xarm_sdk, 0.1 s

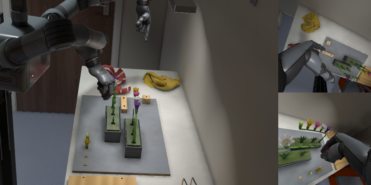R 425 -15 245, 0 1 -100, 89 -45 0, 0, tips 17 39 123, 24 55 124, 6 55 124, -13 42 57. L 488 424 388, -11 -85 -52, -26 -48 84, 70, tips 17 12 122, 29 -105 124, 6 -44 75, -13 -41 66. Base. Camera 752 -1475 1092, -11 87 -48, 98 18 9
right.set_servo_cartesian([424.8, -14.5, 245.3, -179.8, -0.7, 63.4])
right.set_gripper_position(0)
right.move_thumb(16.9, 38.8, 123.1)
right.move_index(24.2, 54.6, 124.4)
right.move_middle(5.6, 55.1, 124.3)
right.move_ring(-13.5, 42.1, 57.1)
left.set_servo_cartesian([487.8, 423.6, 387.7, 121.9, -9.7, -13.4])
left.set_gripper_position(623)
left.move_thumb(16.6, 12.4, 122.0)
left.move_index(28.9, -104.9, 123.9)
left.move_middle(5.6, -44.0, 74.9)
left.move_ring(-13.2, -40.7, 66.1)
base.move(0.0, 0.0, 0.0)

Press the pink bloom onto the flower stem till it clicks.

right.set_servo_cartesian([438.0, 31.3, 263.1, -179.8, -0.9, 63.5])
right.move_thumb(18.5, 53.4, 118.0)
right.move_index(23.3, 46.8, 121.7)
right.move_middle(5.6, 48.3, 121.5)
right.move_ring(-13.2, 41.3, 57.5)
left.set_servo_cartesian([487.8, 423.8, 387.7, 121.8, -9.7, -13.4])
left.set_gripper_position(625)
left.move_thumb(16.7, 12.1, 122.2)
left.move_index(28.8, -104.6, 123.9)
left.move_middle(5.6, -44.1, 74.3)
left.move_ring(-13.2, -40.6, 66.2)
base.move(-0.1, 0.0, 0.0)
